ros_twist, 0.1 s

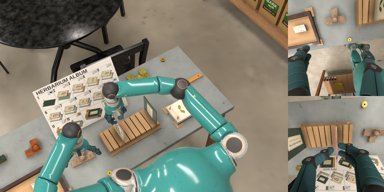R 436 168 194, -1 -1 -100, -24 97 -1, 10, tips 0 -14 145, 12 13 147, -12 14 147. L 271 365 243, -1 1 -100, 0 -100 -1, 126, tips 0 75 145, 12 -74 147, -12 -74 147. Base. Camera -402 269 1620, 53 -15 -83, -32 -95 -3

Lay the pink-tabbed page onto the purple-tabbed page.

right_twist: {linear: {x: -0.001, y: 0.001, z: -0.074}, angular: {x: 0.00, y: 0.00, z: 0.00}}
right_gripper: {position: 0.010}
right_thumb: {thumb_x: 0.000, thumb_y: 0.000, thumb_z: 0.000}
right_index: {index_x: 0.000, index_y: 0.000, index_z: 0.000}
right_middle: {middle_x: 0.000, middle_y: 0.000, middle_z: 0.000}
left_twist: {linear: {x: 0.000, y: 0.000, z: 0.000}, angular: {x: 0.00, y: 0.00, z: 0.00}}
left_gripper: {position: 0.126}
left_thumb: {thumb_x: 0.000, thumb_y: 0.000, thumb_z: 0.000}
left_index: {index_x: 0.000, index_y: 0.000, index_z: 0.000}
left_middle: {middle_x: 0.000, middle_y: 0.000, middle_z: 0.000}
cmd_vel: {linear: {x: 0.000, y: 0.000}, angular: {z: 0.00}}
